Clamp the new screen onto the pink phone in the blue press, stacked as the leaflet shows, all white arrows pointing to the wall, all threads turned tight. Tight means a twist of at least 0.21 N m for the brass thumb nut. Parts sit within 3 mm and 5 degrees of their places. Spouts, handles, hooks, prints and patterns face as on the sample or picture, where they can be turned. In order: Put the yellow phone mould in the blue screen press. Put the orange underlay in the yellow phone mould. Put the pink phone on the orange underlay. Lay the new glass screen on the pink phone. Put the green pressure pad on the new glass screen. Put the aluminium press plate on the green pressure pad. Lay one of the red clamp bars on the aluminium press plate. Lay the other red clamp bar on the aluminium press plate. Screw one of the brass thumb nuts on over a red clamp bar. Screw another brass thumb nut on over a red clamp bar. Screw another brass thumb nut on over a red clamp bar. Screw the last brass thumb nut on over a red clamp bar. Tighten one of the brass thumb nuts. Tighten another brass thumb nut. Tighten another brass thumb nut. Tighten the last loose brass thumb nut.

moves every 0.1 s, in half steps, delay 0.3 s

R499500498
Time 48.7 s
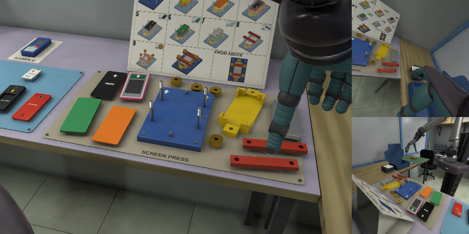C539 R538564321500600500568500574096t515488623i521606624m504606625r487607622l472604602e444472295

hold
Ri501500500r500489501l500498501
Ri502500500m501500500r500458494l502476507
Ri502500500m502500500r502437467l506446496
Rm502500500r503450448l507439468
Rl505462455
Rl501489465
Rl500500486
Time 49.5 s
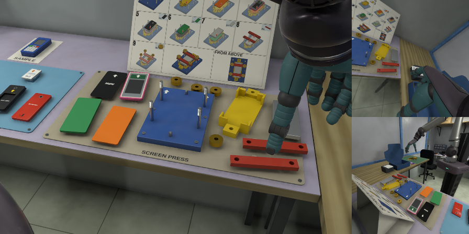C539 R538564321500600500568500574096t515488623i523605624m505606625r488562613l474576609e444472295

Rr500501495l501500495
R499504498l501501496
R499514498l500501497e500516500
R497532499r500500499l500501499e500534500
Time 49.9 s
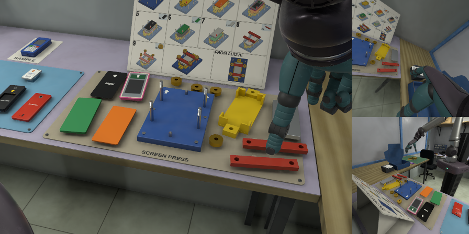C539 R538564321500600500568500574096t515488623i523606624m506606625r490540571l478538563e444472295

R498552501e500550500
R498566501e505556502
R500564500e505556502
R499558498e503556501
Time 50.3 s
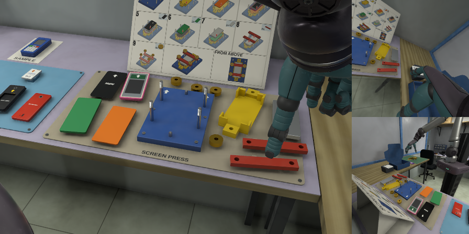C539 R538566321500600500568500574096t515488623i523606624m506606625r490540566l479539560e445473295

R499554498e500556500
R499552498e497556499
R499554498e499556498
R499552498e497556499
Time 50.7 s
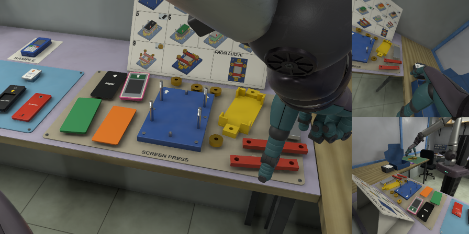C539 R538577321500600500568500574096t515488623i523606624m506606625r490540566l479539560e445482295

R499544498e493556498
Re493540498
hold
hold
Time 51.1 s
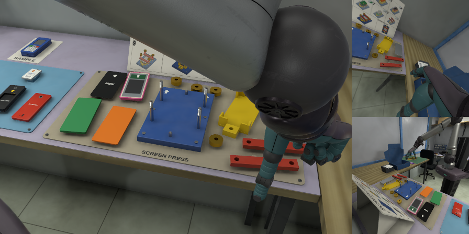C539 R538586321500600500568500574096t515488623i523606624m506606625r490540566l479539560e445492295

hold
R498504518502504499500t500503501i500496501m500496500
R497506539503512501500t500505501i500492501m500495500
R497508573504524501500m500495500
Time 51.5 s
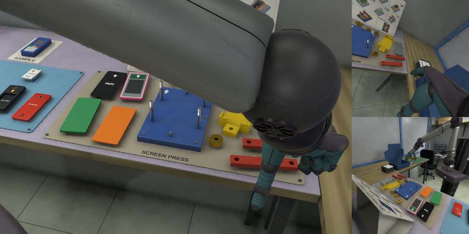C539 R538589321500600500568500574096t515488623i523606624m506606625r490540566l479539560e444497295

R497510599507536502500t500505501m500495500
R496512612509546501500t500506501i500499500m500498500
R496512612511552502500t500513502i500495501m500494500r500500497l500500498
R496512608513554502500t500503500i500498500m500498500r500500499l500500499
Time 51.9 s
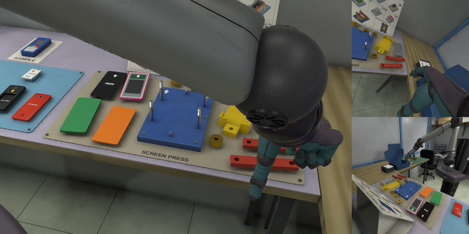C539 R538590326499600501572500570092t515492624i523598625m506602625r490540566l479539560e444497295

R496510601513554502500t500497499i501502500r500500501l500500501e500504549
R497508597513554500500m500502500l500500501
R497508597513556502500r500500501
R495510606515560501500
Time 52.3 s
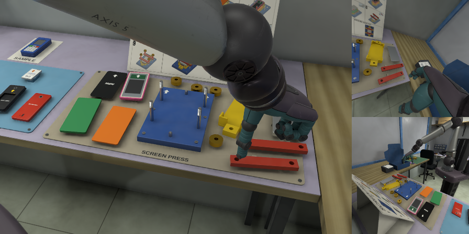C539 R538592344499600506588498548078t515502626i523594626m506596625r490540565l479539558e444497298

R496514612515566501500
R495518623515570501500
R493524630515574501500
R492536632515570501500
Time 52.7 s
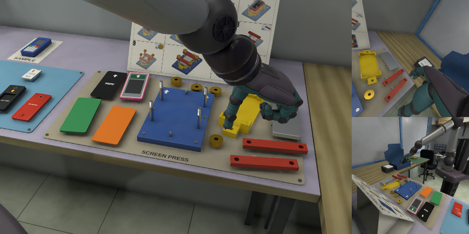C539 R537594360501599513598497519087t515496624i524598626m506598625r490540566l479539560e443498310

R492552626515566501500
R494576596513552500500
R496596559509540501500
R499594526506524500500
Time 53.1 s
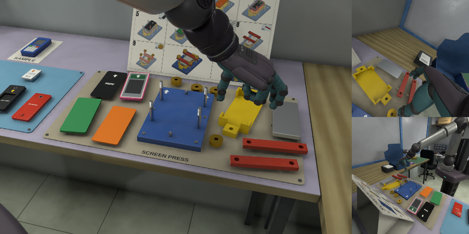C539 R537597381506598519598498480087t515496624i524598626m506598625r490540566l479539560e437508335

R500576506
R500546500
hold
hold
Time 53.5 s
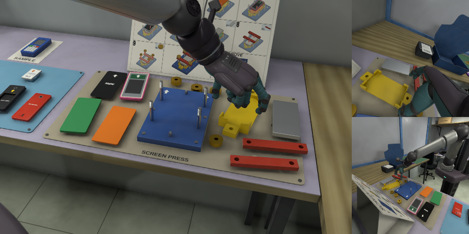C539 R537611394512597522589500455087t515496624i524598626m506598625r490540566l479539560e435522354

hold
hold
hold
hold
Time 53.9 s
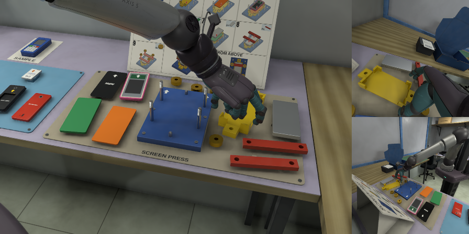C539 R537617395512597523589500454087t515496624i524598626m506598625r490540566l479539560e436525357

hold
hold
R501498496
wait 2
R501508496
R502520495501498502500
R502532495
R502536495
R501532496
R499526496
hold
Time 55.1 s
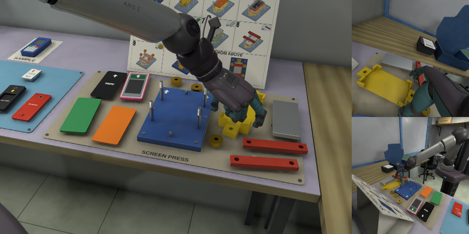C539 R537619394511597523589500455087t515496624i524598626m506598625r490540566l479539560e436526357

R499506498
hold
Rt500506500i500495500m500494500
Rt500512500i500489500m500488500
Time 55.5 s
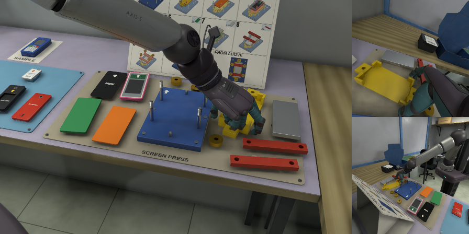C539 R537624394511597523589501455087t515496624i524598626m506598625r490540566l479539560e437528359

Rt500512500i500489500m500488500
Rt500511500i500489500m500488500
Rt500508500i499498500m500497499
Rt501526498i499491500m500490498r500500497l500500498
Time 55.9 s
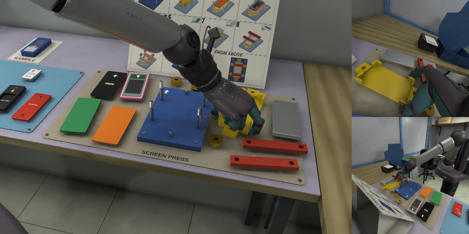C539 R537625394511597523589501455075t515502624i524593626m506592625r490540566l479539560e437528359

Rt503543492i498483499m500482496l501500497
Rt503546490i498479499m500478496r500500497
Rt504547489i498476498m500475495r500500497l501501497
R501494497502500499500r500500497
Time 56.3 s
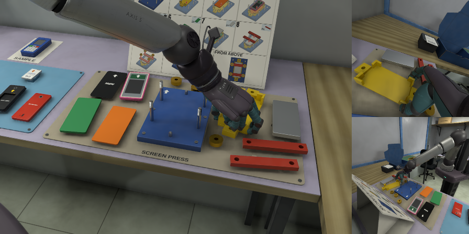C539 R537625394511597523589501455069t515505624i524589626m506589625r490540566l479539559e437528359

R501486496505500496500r500500497l500500498
R501474496511500494500r500500497l500500498
R498464494514500493500
R499462496r500501497l500501498
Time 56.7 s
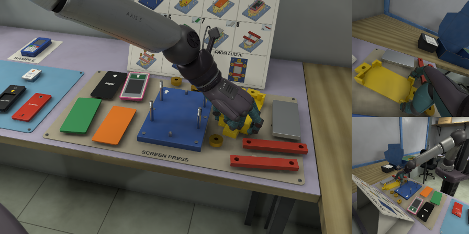C539 R537624394511597523589501455067t515507624i524589626m506589625r490540561l479540555e437528359

R499466496
R499476498t504543490m500480496l500501498
Rt503541491i498477498m500481496r499501499
Rt503540491i498478498l500501499
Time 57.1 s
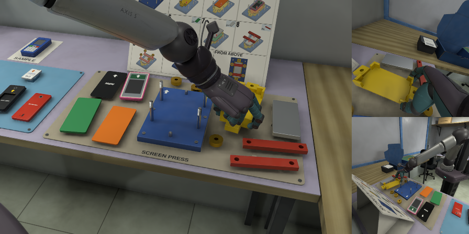C539 R537620394514595529589500455065t515507624i525589626m506586625r491540558l479540553e435526357

R501498497t503539492m500482497r499501499
Ri497479498r500501499
Rt504538493
hold
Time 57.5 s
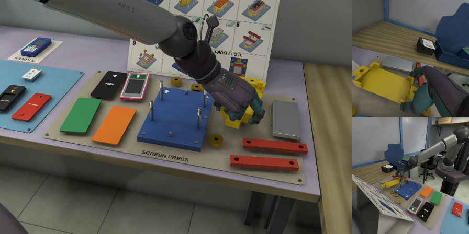C539 R537617394515594530589500455065t514507624i525589626m505586625r490542557l478541551e434524356

Rm501483497r500501500
Rt504537493
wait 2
R499482498502500499500
R499462496
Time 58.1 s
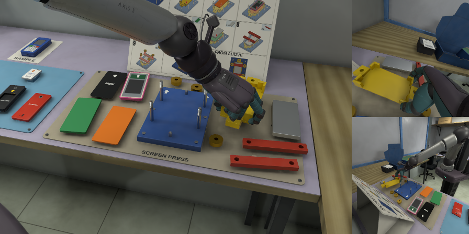C539 R537617394515594530589500455065t514507624i524589625m505586625r490543556l478542551e434524356

R492430496502498499500
R480410492500494500500
R448416487498490501500
R414438480498484501500
R386466473496482501500t505538493
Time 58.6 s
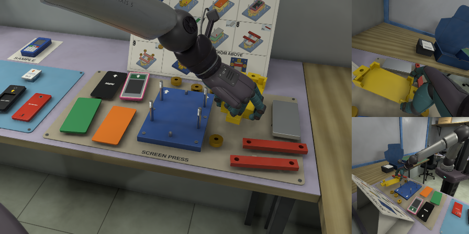C539 R537613394515594530589500455065t514507624i524589625m505586625r490543556l478542551e434522353

R373486471496478501500
R368502471496480501500
R375516471499482503500
R400542476499488503500
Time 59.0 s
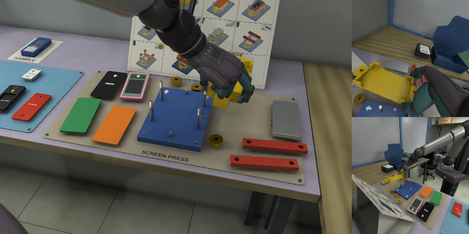C539 R525601392512595530592500462065t515507624i524589625m505586625r490543556l478542551e425513342

R432564482
R464568489
R483556495
R494536496
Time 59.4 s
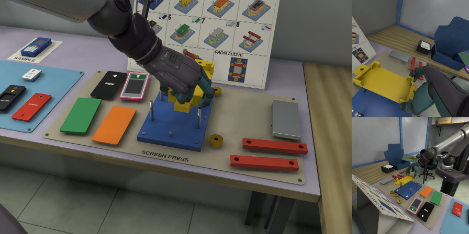C539 R505603388509595530596500471066t516507625i524589625m505586625r490543556l478542551e413509331

R499520498
hold
R501502497
hold
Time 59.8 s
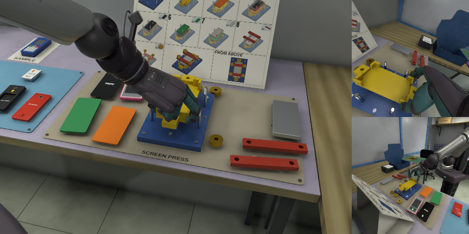C539 R500613387508595529596501472066t516507625i524589625m505586625r490543556l478542551e410512335

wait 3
Rt502538492
hold
hold
R501508497500498500500
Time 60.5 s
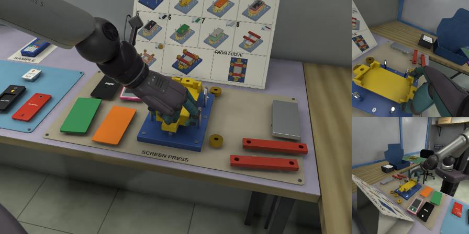C539 R500614387508595529596501472066t516507625i524589625m505586625r490543556l478542551e410513336

R501516497499496498500
R501524496
R499526496
R499524496500498500500
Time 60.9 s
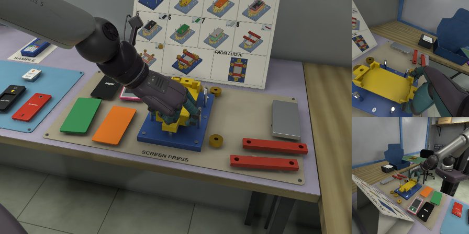C539 R500614387508595529596501472065t515507624i524589625m505586625r490543556l478542551e410513336

R499520498
R501514497
hold
hold
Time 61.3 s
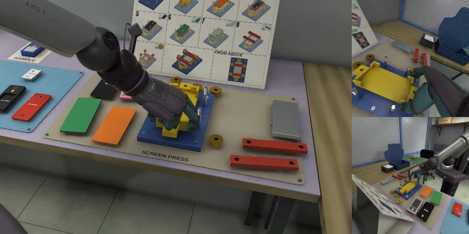C539 R500619387508595529597500474065t515507624i524589625m505587625r490543556l478542551e410515339

hold
hold
hold
hold
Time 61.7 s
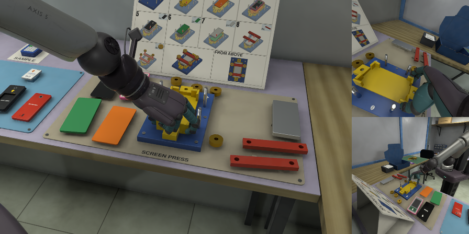C539 R500621387508595529597500474065t515507624i524589625m505586625r490543556l478542551e410516341

R499500498500500500500t501519498i498489500m501491499
Rt501500500i500499500m500499500
Rt500498500i500502500m500502500
Rt500496500i500504500m500505500
Rt499489499i499508500m500510500r500499502l500499501
Rt499492500i499508500m501511500r500500504l501497503
R501498497t500497500i499502500m501504500r500499504l500499504
Ri500496500m501498500l500499503
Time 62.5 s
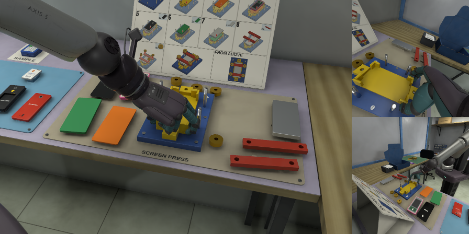C539 R500621387508596529597500474071t516504624i525592625m505589625r490543556l478542551e410516341

Rt500503500r500497504
Rr500498504l500500503
R499488498r500499505
R499472498r500500502l500501503
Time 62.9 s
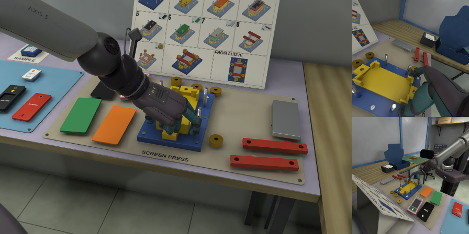C539 R500621387508595529597500474084t515497624i524596625m506596625r490542560l478540555e410516341

R499444496r500500502l501500502e505468456
R497414497
R475400502494500502500t500505501i500498500m500498500l501499501
R441408513486498503500t501516501i499493501m500493500r500501498l500500499
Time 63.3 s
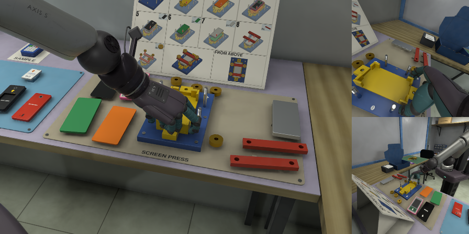C539 R500619387508595529597500474080t515499624i524594625m506594625r490540565l478540558e410515340

R404432524476498504500t500506500i500498500m500498500r500500499l500499500
R379462529467496508500t500515499i499492500m500492499r500500498l500500499
R368490530465496508500t499494499i500501499m500501500r500500501l500500501
R368516530463496509500
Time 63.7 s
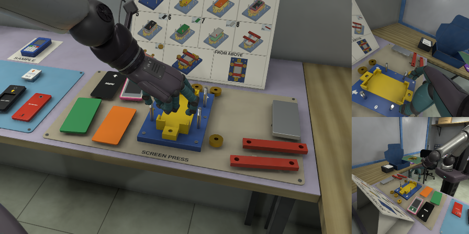C539 R497605387507596526597500474072t515505625i524592626m506592625r490540566l479539559e410509328

R388546525470496506500t500490500
R423578517481498505500m500501500
R458592509
R485584501496500501500
